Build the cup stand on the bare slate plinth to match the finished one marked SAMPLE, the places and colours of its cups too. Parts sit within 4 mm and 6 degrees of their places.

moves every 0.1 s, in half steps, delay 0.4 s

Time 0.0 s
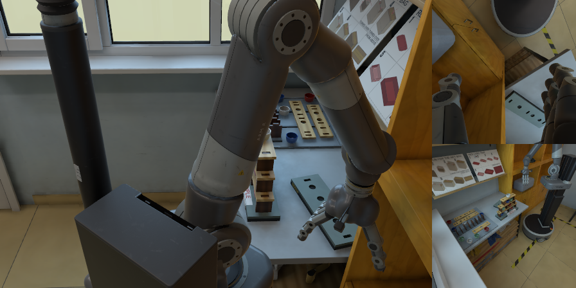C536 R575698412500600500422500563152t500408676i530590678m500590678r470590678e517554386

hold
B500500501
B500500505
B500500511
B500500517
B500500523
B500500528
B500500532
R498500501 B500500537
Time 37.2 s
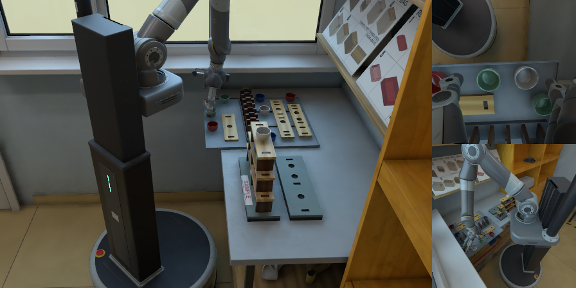C536 R501740662487599503514499599148t500414677i530623658m500585678r470625657e498580624

R556474475498552496500t500506500m500488500
R556478475495552496500t500507500m500488500
R556484475495552496500t500507500m500488500
R554492477495552496500t500508500m500488500
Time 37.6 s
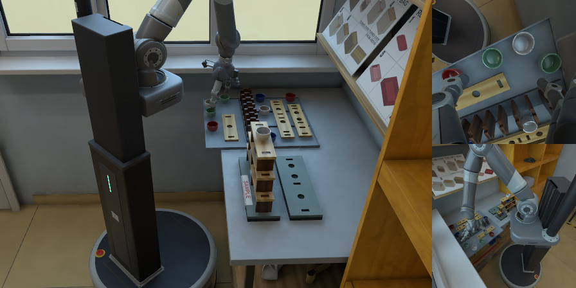C536 R513732657492600506552499585122t500424676i530623658m500569678r470625657e494574617

R556498475495552496500t500508500m500488500
R556504475494552498500t500509500m500489500
R553510476494550498500t500509500m500495500
R550516479494546498500t500510500m500496500
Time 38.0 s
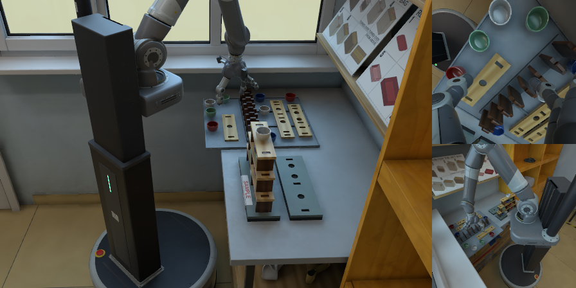C536 R525728651497600505582500557101t500432676i530623658m500555678r470625657e492572616

R544518484497540497500t500510500
R533518485497532497500t500510500
R523514488497522497500t500509500
R511508496498510499500t500502499i500501499m500494499r500499501
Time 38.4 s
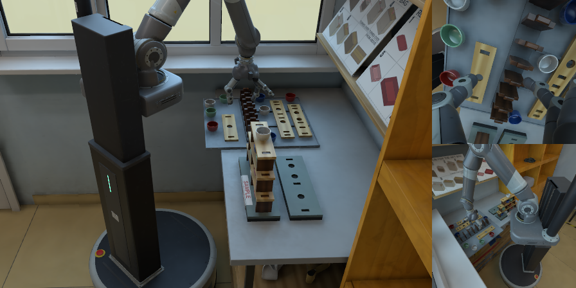C536 R538730646499600502598500521082t500441676i530623658m500546678r470625657e495575620

Rt500509499i500498501m500481497r500496503
Rt500503499i500501499m500496499r500499500
Rt500502500i500504496m500505501r500501499
Ri500505496
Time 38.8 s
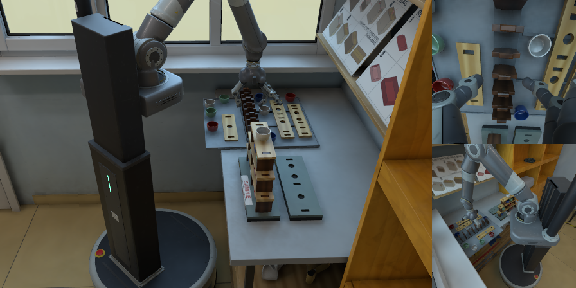C536 R543733644500600500600500503070t500451676i530623658m500544678r470625657e497579623

Ri500505496
R500500497m500503500
hold
hold
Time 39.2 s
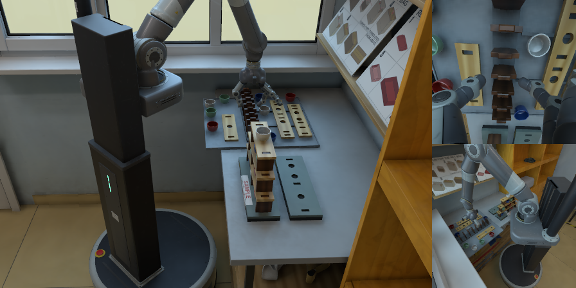C536 R543733644500600500600500503065t500454676i530622660m500542678r470625657e497579623

hold
R499514502502502501500
R500530503t500504500m500496500
R502534501500502500500t500505500m500495500
R502530501t500505500m500495500
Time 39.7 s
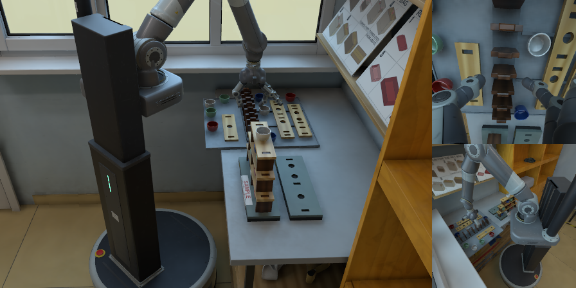C536 R543733643500600500600500503068t500453676i530623658m500544678r470625657e497579623

R500522500t500505500m500495500
R502516501t500505500m500495500
R500508500t500505500m500495500
Rt500505500m500495500
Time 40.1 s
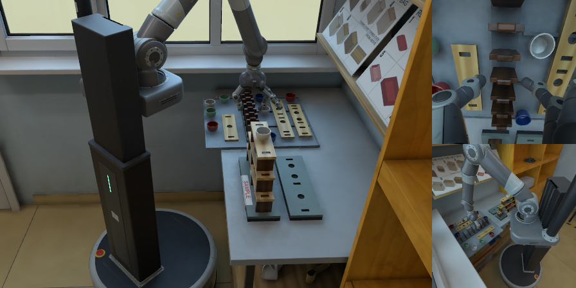C536 R543739644500600500600500502062t500456676i530623658m500541678r470625657e501583625

Rt500501500m500495500
Rt500503499i500501499m500495499r500499501
Rt500509498i500498502m500486496r500495505
Rt500515496i500494505m500478493r500493506
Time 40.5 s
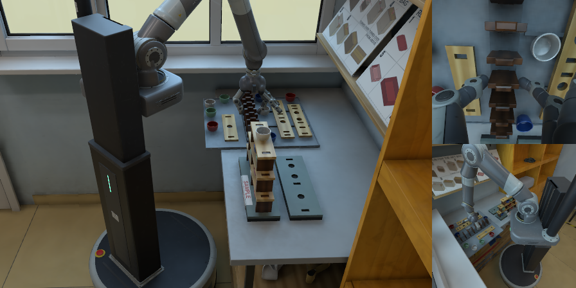C536 R543742644500600500600500502052t500461676i530623658m500536678r470625657e502585625

R500496500t500516496i500491507m500477493r500493506
R501480498t500517496i500491507m500477493r500490508
R502458494i500493505r500493505
R506434487i500497502r500494504
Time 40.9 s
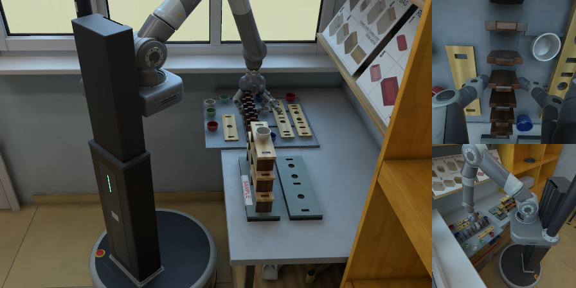C536 R543742644500600500600500502049t500462676i530621661m500534678r470621660e502585625

R510418478
R516416461i500501499m500476493r500496503
R521424448r500495503
R527446437
